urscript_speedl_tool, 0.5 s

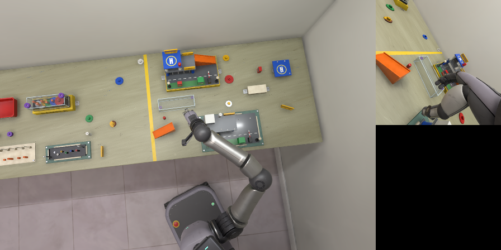R 4 1175 212, 1 100 0, -43 0 90, 53, tips 12 7 105, 19 72 105, 5 72 106, -8 34 56. Base. Camera 1319, 0 99 16, 100 0 0

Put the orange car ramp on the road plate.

speedl(in_tool([0.195, 0.043, 0.056, 0.00, 0.01, 0.09]), a=5)
rq_move(83)
set_thumb([0.000, 0.000, 0.000])
set_index([0.000, 0.000, 0.000])
set_middle([0.000, 0.000, 0.000])
set_ring([0.000, 0.000, 0.000])
set_base([0.000, 0.000, 0.000])
